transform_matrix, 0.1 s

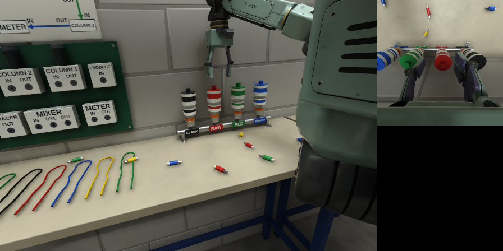R 740 -71 260, 0 0 -100, 2 100 0, 65. Base. Camera 109 229 316, 91 -24 -35, -28 -96 -7
matrix: -1.000 0.016 0.004 0.740 0.016 1.000 -0.002 -0.071 -0.004 -0.001 -1.000 0.260; gripper: 0.065
base: 0.000 0.000 0.000

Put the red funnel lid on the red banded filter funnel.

matrix: -1.000 0.016 -0.004 0.692 0.016 1.000 -0.002 -0.084 0.004 -0.002 -1.000 0.257; gripper: 0.105
